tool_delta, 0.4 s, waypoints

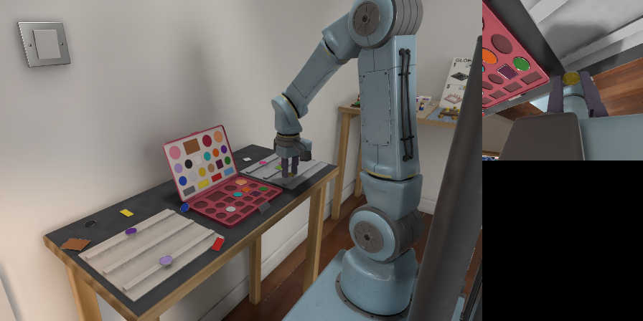R 126 390 850, 0 100 1, 82 -1 57, 25. Camera 441, 0 38 92, 100 1 0

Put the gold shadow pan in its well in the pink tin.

R498359491501499537498
